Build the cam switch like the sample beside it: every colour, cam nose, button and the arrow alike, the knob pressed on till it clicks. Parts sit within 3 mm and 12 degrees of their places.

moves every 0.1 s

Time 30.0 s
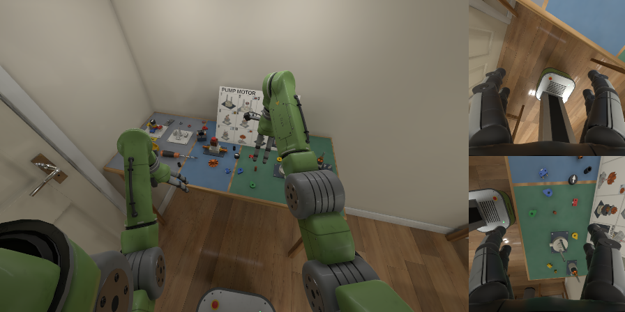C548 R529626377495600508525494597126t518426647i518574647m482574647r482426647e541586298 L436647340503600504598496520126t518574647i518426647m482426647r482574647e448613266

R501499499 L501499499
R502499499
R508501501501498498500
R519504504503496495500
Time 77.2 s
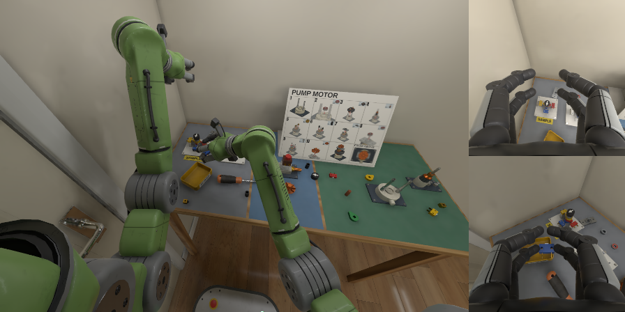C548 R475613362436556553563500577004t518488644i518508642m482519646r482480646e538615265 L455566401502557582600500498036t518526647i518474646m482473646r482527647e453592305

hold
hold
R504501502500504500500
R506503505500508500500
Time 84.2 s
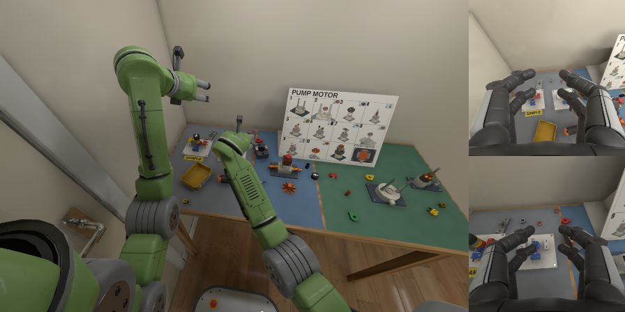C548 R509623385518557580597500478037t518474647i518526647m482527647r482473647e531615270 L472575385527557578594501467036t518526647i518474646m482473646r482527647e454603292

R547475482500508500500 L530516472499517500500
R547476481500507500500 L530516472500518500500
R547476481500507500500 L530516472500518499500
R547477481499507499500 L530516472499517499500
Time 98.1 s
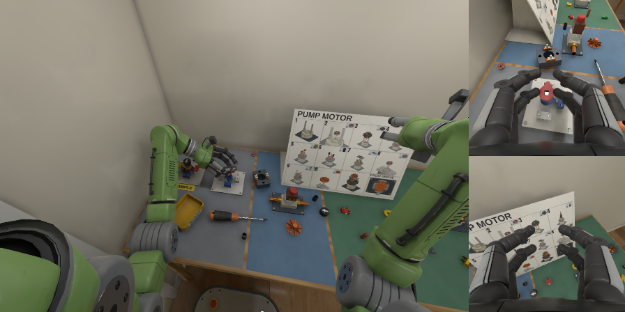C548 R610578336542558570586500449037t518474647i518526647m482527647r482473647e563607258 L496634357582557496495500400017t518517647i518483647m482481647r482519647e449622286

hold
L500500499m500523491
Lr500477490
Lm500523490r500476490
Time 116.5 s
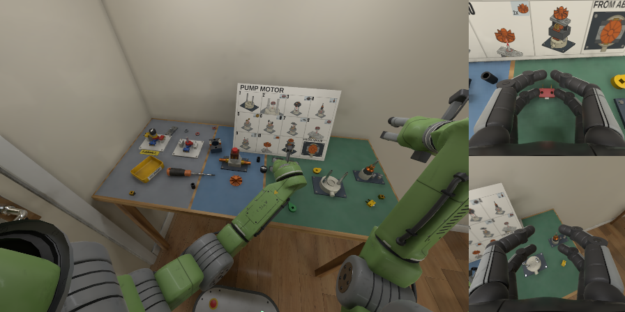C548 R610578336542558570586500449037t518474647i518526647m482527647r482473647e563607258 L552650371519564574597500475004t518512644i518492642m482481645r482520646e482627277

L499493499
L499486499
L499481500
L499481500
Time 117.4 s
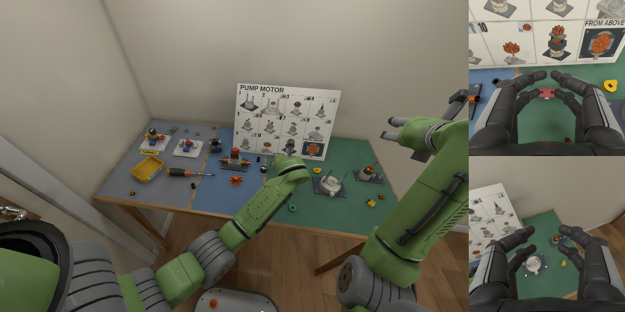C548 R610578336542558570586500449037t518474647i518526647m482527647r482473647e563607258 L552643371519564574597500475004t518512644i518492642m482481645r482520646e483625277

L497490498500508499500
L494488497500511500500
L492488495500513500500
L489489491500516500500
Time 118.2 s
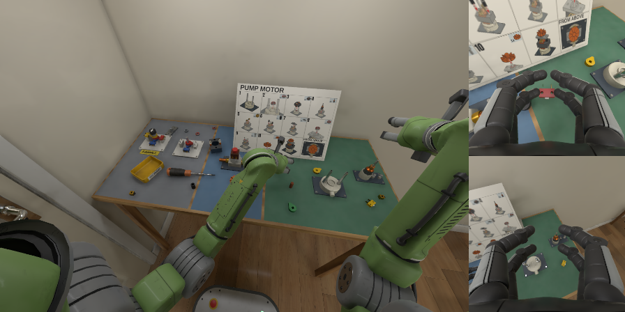C548 R610578336542558570586500449037t518474647i518526647m482527647r482473647e563607258 L545635365549563560578499437004t518512644i518492642m482481645r482520646e470628273

L482496487500519500500
L481497486500518500500
L481496486500518500500
L481496486500519499500
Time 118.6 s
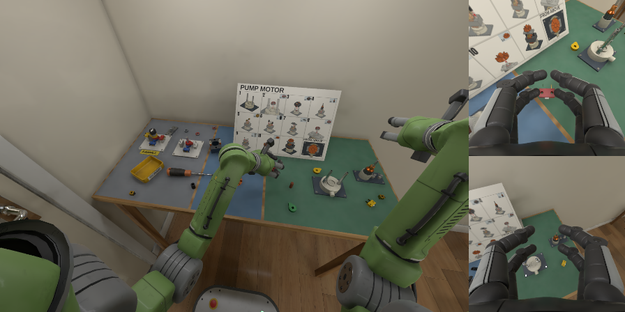C548 R610578336542558570586500449037t518474647i518526647m482527647r482473647e563607258 L537633359564563545558500418004t518512644i518492642m482481645r482520646e463629271

L480496485499519499500
L479496485499519500500e492499504
L479496484500519500500e493499506
L479495483500519500500
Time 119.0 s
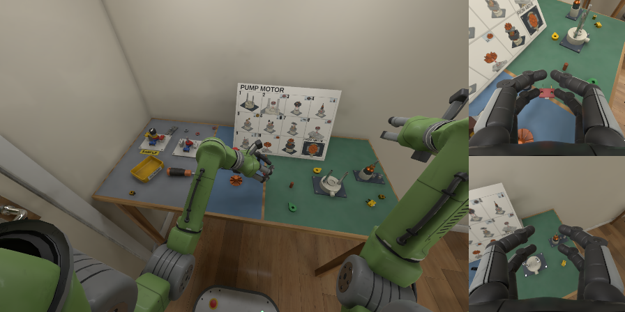C548 R610578336542558570586500449037t518474647i518526647m482527647r482473647e563607258 L529631352574562525532500405004t518512644i518492642m482481645r482520646e459629272

L477496482499518500500
L475496481499518500500
L474496480499519500500
L476496481499518500500
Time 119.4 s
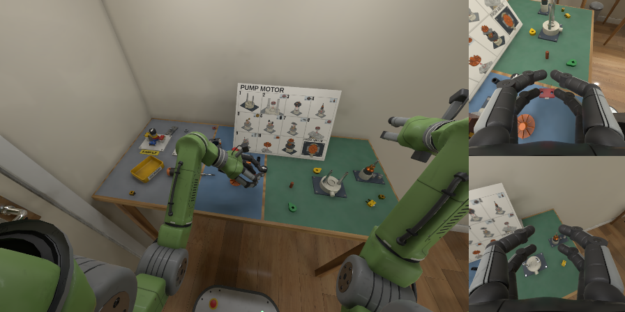C548 R610578336542558570586500449037t518474647i518526647m482527647r482473647e563607258 L519629343579561504505500400004t518512644i518492642m482481645r482520646e456626273

L478496483499516501500
L482497486499513501500
L487498489499510500500
L493499494
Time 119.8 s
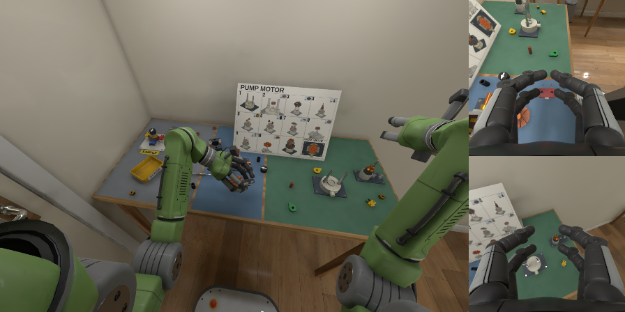C548 R610578336542558570586500449037t518474647i518526647m482527647r482473647e563607258 L511628337578561488485500401004t518512644i518492642m482481645r482520646e454622274

L497499498500502501500
L499500499
hold
L500500499
hold
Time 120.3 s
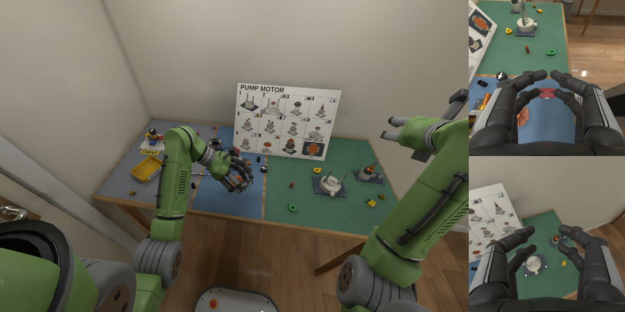C548 R610578336542558570586500449037t518474647i518526647m482527647r482473647e563607258 L510628336578562487484500401004t518512644i518492642m482481645r482520646e454621274

hold
L500499498
hold
L500500499
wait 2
L500499499
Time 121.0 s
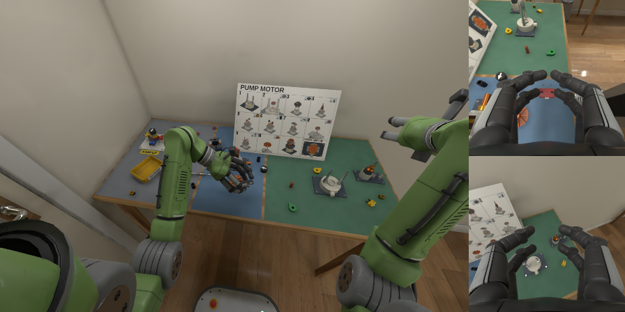C548 R610578336542558570586500449037t518474647i518526647m482527647r482473647e563607258 L510628336578562487484500401004t518512644i518492642m482481645r482520646e454621274

B502503500
B507511500
B514524500
B520535500
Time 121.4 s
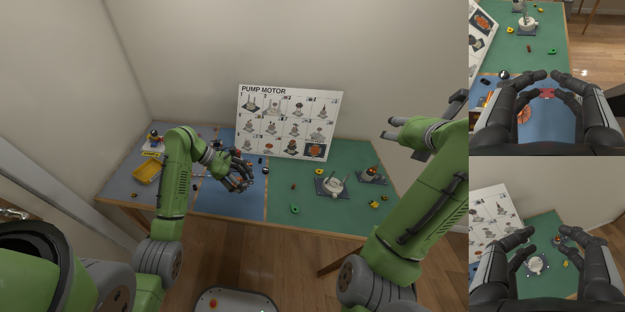C548 R610578337541558570586501449037t518474647i518526647m482527647r482473647e561607260 L510627337577562487484500401004t518512644i518492642m482481645r482520646e452621276

B526544501
B530550501
B531552500
B529550500
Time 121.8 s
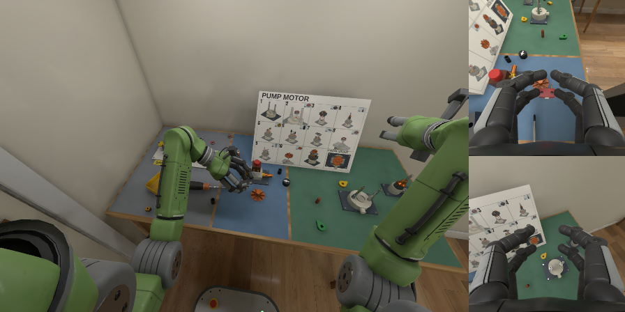C548 R610578337542558570586500449037t518474647i518526647m482527647r482473647e564607258 L511628336578562487484499401004t518512644i518492642m482481645r482520646e455621274

L502499497500500500500 B526545501
B522537501
B516527500
B509515500
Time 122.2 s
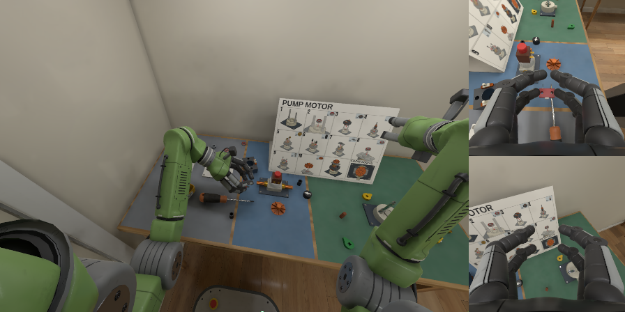C548 R611577336542558570586500449037t518474647i518526647m482527647r482473647e565607257 L511628335578561487484499401004t518512644i518492642m482481645r482520646e455621273

hold
hold
hold
hold
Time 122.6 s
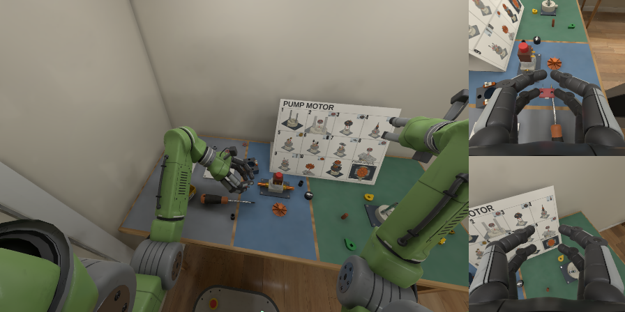C548 R610578336542558570586501449037t518474647i518526647m482527647r482473647e563607258 L510627336578562487484499401004t518512644i518492642m482481645r482520646e453621275

L497500502
hold
hold
hold
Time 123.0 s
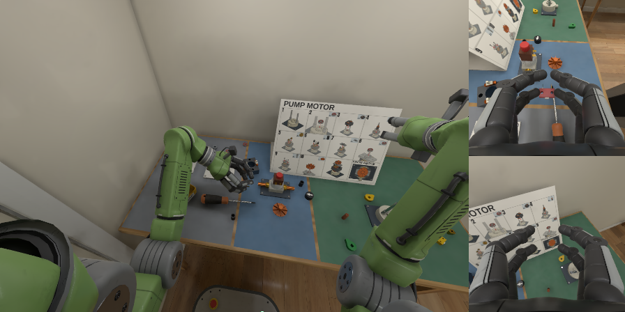C548 R610578336542558570586500449037t518474647i518526647m482527647r482473647e564607258 L511628336578561487484499401004t518512644i518492642m482481645r482520646e454621274

hold
hold
hold
hold
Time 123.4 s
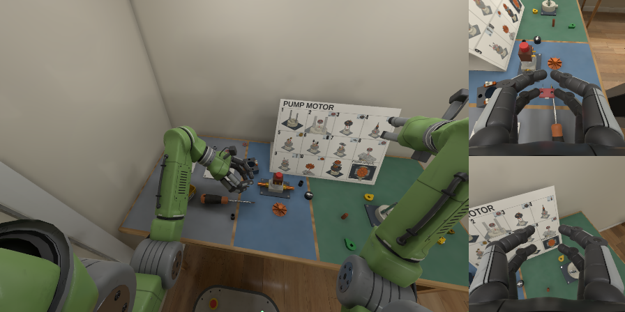C548 R610578336542558570586500449037t518474647i518526647m482527647r482473647e563607258 L511628336578562487484499401004t518512644i518492642m482481645r482520646e454621275

L495500509
L490500519
L486500529
L484501536500501500500
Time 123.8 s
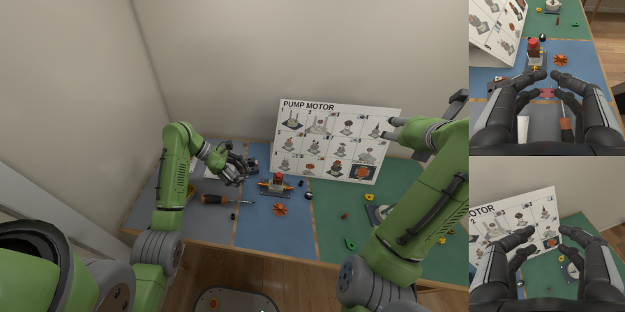C548 R610578337542558570586500449037t518474647i518526647m482527647r482473647e563607258 L507628344578561486483499401004t518512644i518492642m482481645r482520646e453619281

L481500543
L480499547501501500500
L479499547501501500500
L480502543
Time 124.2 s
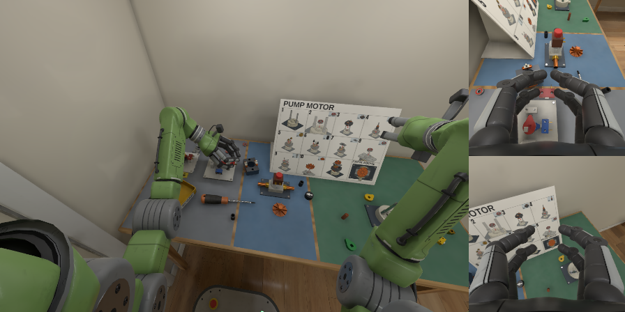C548 R610578336542558570586500449037t518474647i518526647m482527647r482473647e563607258 L499628364578561484481499402004t518512644i518492642m482481645r482520646e451611299

L486514527
Re499500501 L493524511e498512509
L498524502
L500517499
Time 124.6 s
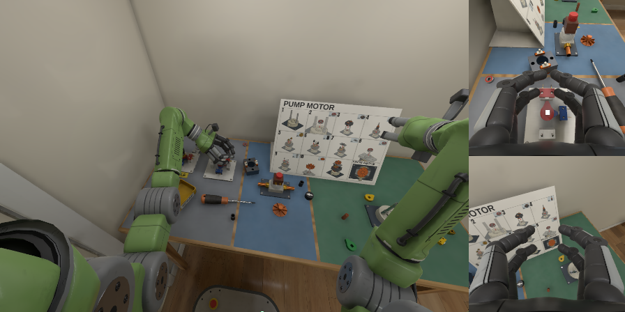C548 R610578336542558570586500449037t518474647i518526647m482527647r482473647e563607258 L495636371578561484481499402004t518512644i518492642m482481645r482520646e449612305

L500509498
hold
L500500499
hold
hold
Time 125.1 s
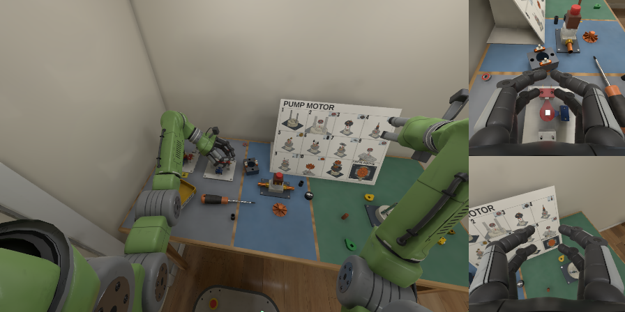C548 R610578336542558570586500449037t518474647i518526647m482527647r482473647e563607258 L496639371578561485481499402004t518512644i518492642m482481645r482520646e449614305

L501501498
L501503498501500500500
L501504499
L500504499
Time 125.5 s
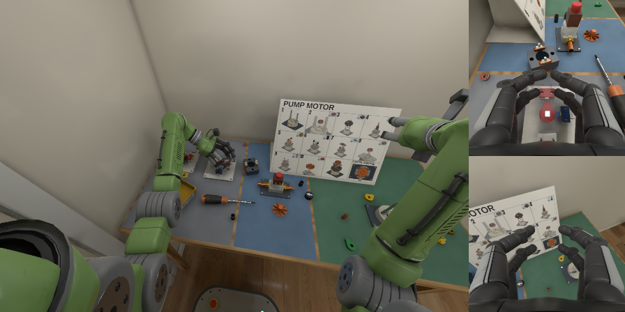C548 R610578336542558570586500449037t518474647i518526647m482527647r482473647e563607258 L496641371578561485481500402004t518512644i518492642m482481645r482520646e450615304

L500504499
L500503499
hold
hold
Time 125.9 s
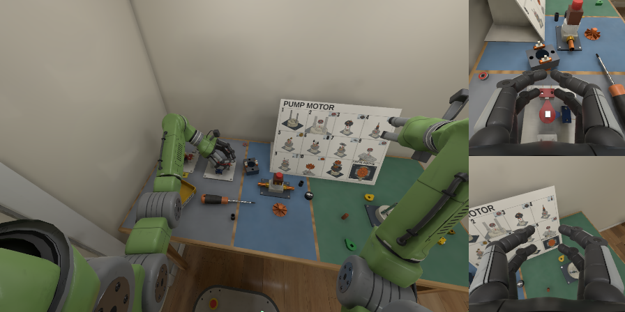C548 R610578336542558570586500449037t518474647i518526647m482527647r482473647e563607258 L496642371578561485481500402004t518512644i518492642m482481645r482520646e450615304

L500504499
L500507499
hold
L499500499
hold
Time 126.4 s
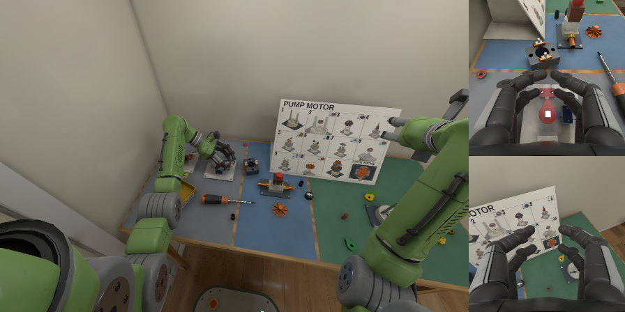C548 R610578336542558570586500449037t518474647i518526647m482527647r482473647e563607258 L496644371578561485481500402004t518512644i518492642m482481645r482520646e450616304

L500500499
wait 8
Li500499500m500511497
Lt500505501i500494501m500505498r500494498
Lt500511502i500486503m500497500r500502500
Lt500513503i500483504m500493501r500506501
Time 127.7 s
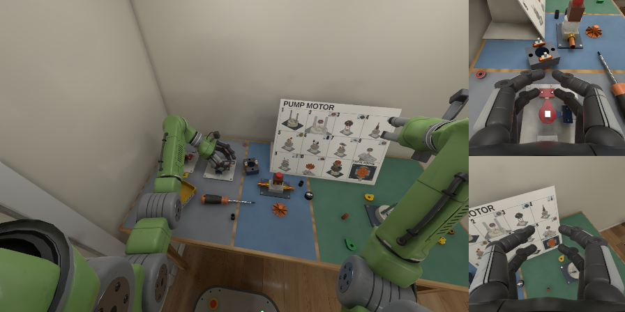C548 R610578336542558570586500449037t518474647i518526647m482527647r482473647e563607258 L496644371577561485481500402014t518517645i518487644m482480645r482521646e450616304

Lm500493501r500506501
Lr500505501
Lr500502500
hold
Li500499500
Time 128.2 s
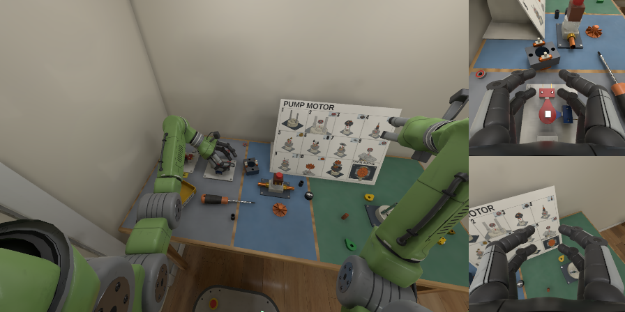C548 R610578336542558570586500449037t518474647i518526647m482527647r482473647e563607258 L496644371578561485481500402036t518526647i518474647m482473646r482527647e450616304

hold
hold
L500490499
L500480499
L500470498
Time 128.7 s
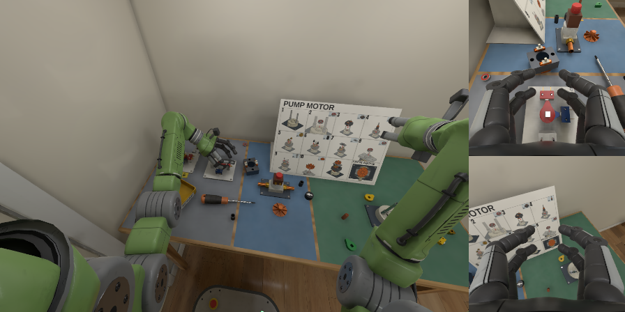C548 R610578336542558570586500449037t518474647i518526647m482527647r482473647e563607258 L496638371578561485481500402036t518526647i518474647m482473646r482527646e450614304

L502465498t500497500i500503500m500502500r500497500
L515467496t500495500i500505500m500504500r500495500
L530472493t500495500m500504500
L541481491i500504500m500504500r500496500e517500498
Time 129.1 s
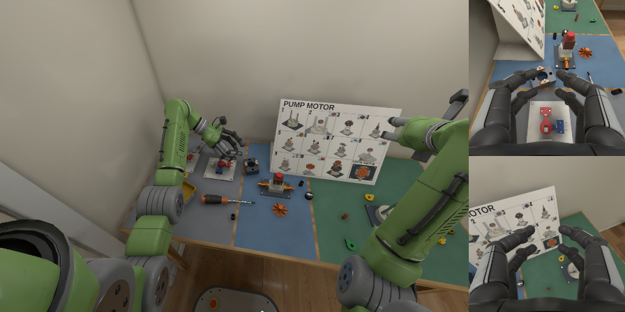C548 R610577336542558570586500449037t518474647i518526647m482527647r482473647e563607258 L505625369577562485481500402027t518521647i518478647m482477646r482522646e453608304

Re501501502 L546488491t500498500e519506499
L547492491t500494498i500508498m500507498r500492498
L546491491t500499500i500501500m500501500r500499500
L543493491t500501500m500501500
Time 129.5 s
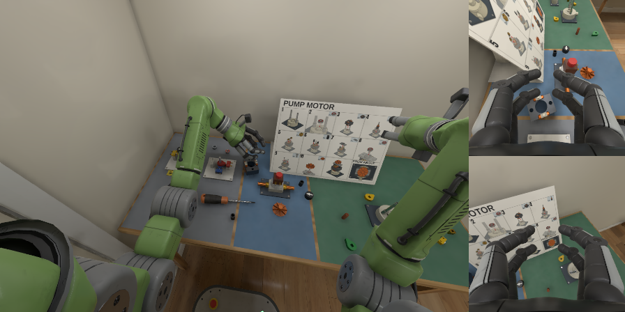C548 R610577336542558570586500449037t518474647i518526647m482527647r482473647e563607258 L525621365577562485481500402019t518518646i518482646m482481646r482518646e461609304

L538494492m500499501
L531495494
L524495496
L512497497
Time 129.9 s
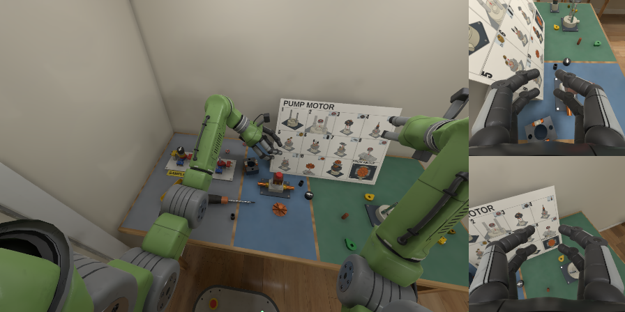C548 R610577336542558570586500449037t518474647i518526647m482527647r482473647e563607258 L538619363577562485481500402023t518520646i518481646m482480646r482520646e468609304

L503499498
hold
hold
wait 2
L498499499
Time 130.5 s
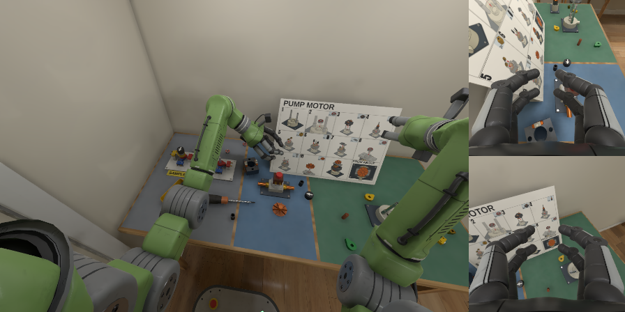C548 R610577336542558570586500449037t518474647i518526647m482527647r482473647e563607258 L538619363577561485481500402023t518520646i518481646m482480646r482520646e468609304

hold
hold
hold
B499497500
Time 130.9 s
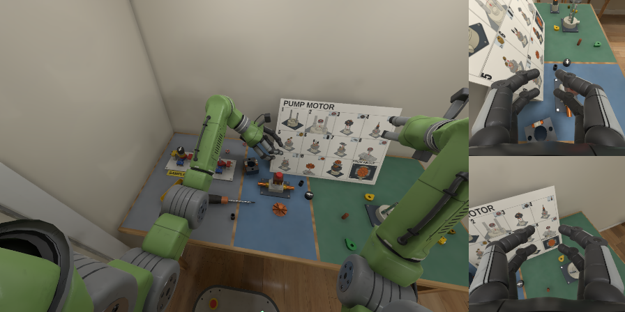C548 R610577336542558570586500449037t518474647i518526647m482527647r482473647e563607258 L538619363578561485481500402023t518520646i518481646m482480646r482520646e468609304

B498489500
L500499499 B495477501
B493465501
B491455501
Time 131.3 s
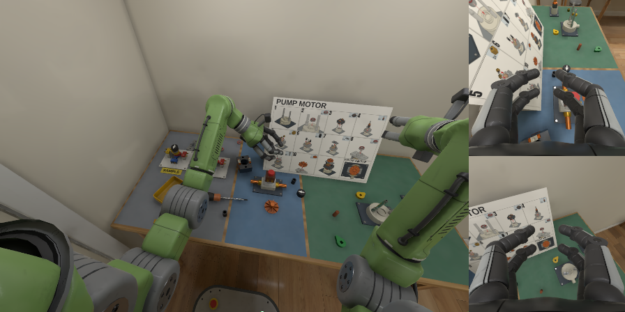C548 R611577336542558570586500449037t518474647i518526647m482527647r482473647e563607258 L539619363578561485481500402023t518520646i518481646m482480646r482520646e468609304

B489448501
B488444501
B488443501
B489444501
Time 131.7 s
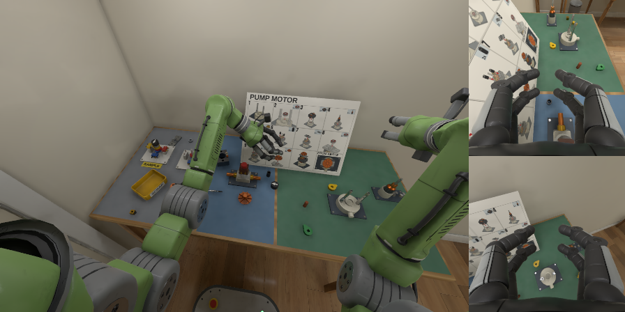C548 R610577336542558570586500449037t518474647i518526647m482527647r482473647e560607259 L538619363577562485481500402023t518520646i518481646m482480646r482520646e465609305

B489448501
B491455501
B493465500
B495476500
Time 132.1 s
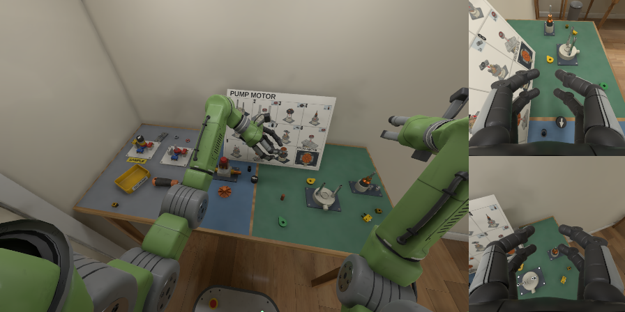C548 R610578337541558570586501449037t518474647i518526647m482527647r482473647e560607259 L537619364577562485481500402023t518520646i518481646m482480646r482520646e465609305

B497488500
hold
hold
hold
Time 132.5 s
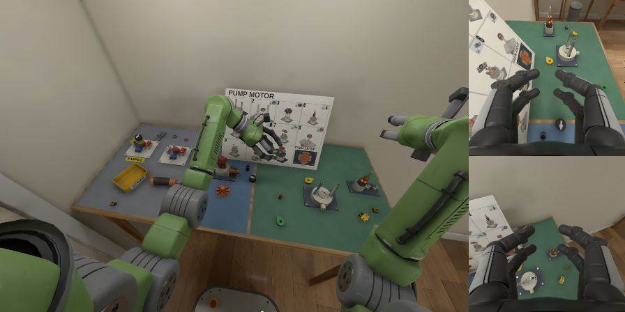C548 R610577336542558570586500449037t518474647i518526647m482527647r482473647e564607258 L538619363578561485481500402023t518520646i518481646m482480646r482520646e468609304

hold
L503499498500500500500
hold
hold
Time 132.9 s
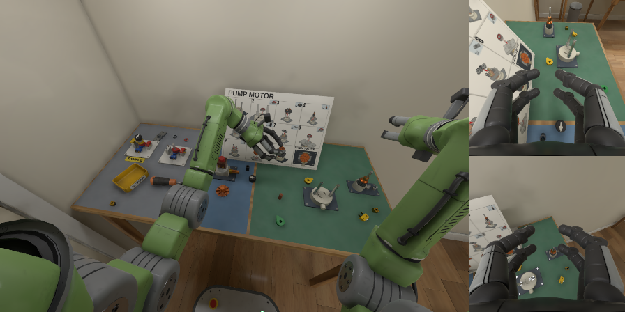C548 R610577336542558570586500449037t518474647i518526647m482527647r482473647e563607258 L538619363578561485481500402023t518520646i518481646m482480646r482520646e467609304

hold
L500500499
L507503497500498500500
L517506495500497500500
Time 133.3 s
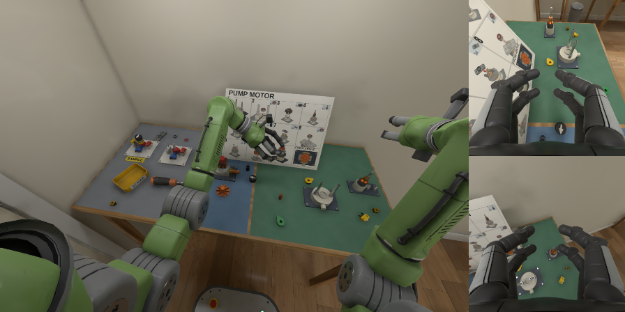C548 R610577336542558570586500449037t518474647i518526647m482527647r482473647e564607258 L541621363578561486483500401023t518520646i518481646m482480646r482520646e469609303

L526510494500495501500
L532512493501494501500
L538515491501492501500
L542517490501491501500
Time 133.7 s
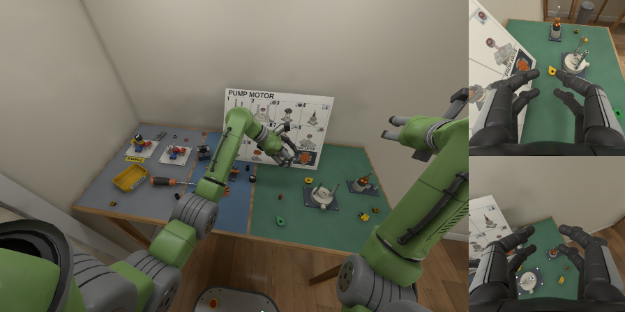C548 R610577336542558570586500449037t518474647i518526647m482527647r482473647e563607258 L556627360578563494493500400023t518520646i518480646m482480646r482520646e474613299

L542518488500491501500
L539517488500491500500
L531518490501492500500
L523518491501494501500
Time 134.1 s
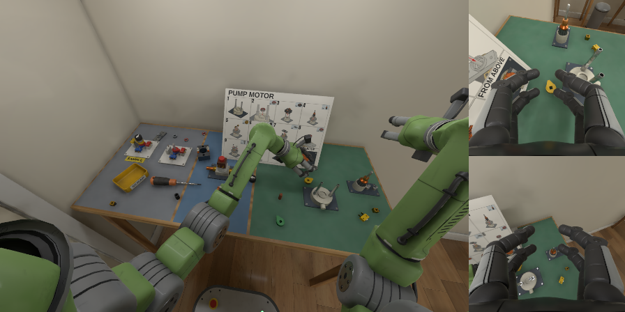C548 R610577336542558570586500449037t518474647i518526647m482527647r482473647e563607258 L571635356577564503504500400023t518520646i518480646m482480646r482520646e480617294

L512517494500496501500
L504513497500497500500
L500507498
L499502499
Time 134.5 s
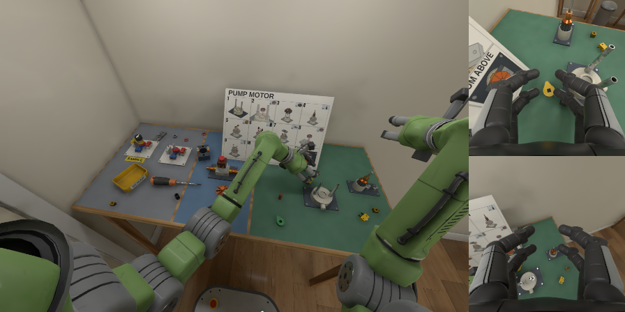C548 R610577336542558570586500449037t518474647i518526647m482527647r482473647e563607258 L574640355576564506508500400023t518520646i518480646m482480646r482520646e481620291

hold
hold
hold
hold
L501504499t500496500i500505500m500504500r500496500e500496498
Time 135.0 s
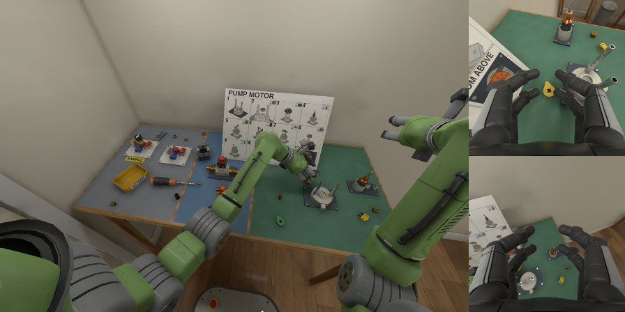C548 R610577336542558570586500449037t518474647i518526647m482527647r482473647e563607258 L574640355576564506508500400023t518520646i518481646m482480646r482520646e481620291

L503509498e500498497
L504512497t500496500i500505500m500504500r500495500e501502497
L504512497t500496500i500505500m500505500r500495500e501505497
L504509498500499499500t500496500i500505500r500495500
